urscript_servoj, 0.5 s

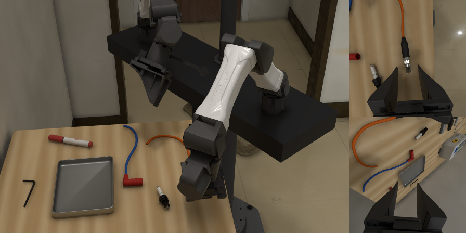R joints 60 33 77 35 121 109, 384 166 161, 69 17 -70, 58 46 68, 42. L joints -22 47 74 76 77 34, 410 370 52, -18 -32 -93, -85 53 -2, 45. Camera 1035 1066 901, -51 -64 -58, -77 63 -2
servoj([1.0541, 0.5814, 1.3470, 0.6044, 2.1125, 1.8978]) # right
rq_move(112) # right
servoj([-0.3758, 0.8250, 1.2846, 1.3290, 1.3366, 0.5968]) # left
rq_move(102) # left

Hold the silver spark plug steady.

servoj([1.0663, 0.6105, 1.3026, 0.6264, 2.1282, 1.9223]) # right
servoj([-0.3760, 0.8250, 1.2846, 1.3290, 1.3360, 0.5978]) # left
rq_move(118) # left
